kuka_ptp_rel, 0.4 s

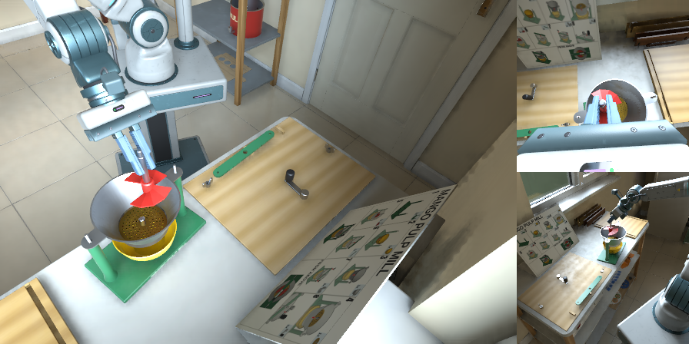R joints 76 42 82 109 134 -34 1, 610 -99 262, 56 20 -80, 35 -94 1, 11. Torso joints 480. Base. Camera 1032 -101 724, -57 32 -76, 39 92 9

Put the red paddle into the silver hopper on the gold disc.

PTP_REL {A1 -2.20, A2 4.53, A3 -6.16, A4 -0.31, A5 -3.40, A6 3.59, A7 -2.62}
GRIP(0.0)
SET_torso({t1 0.9})
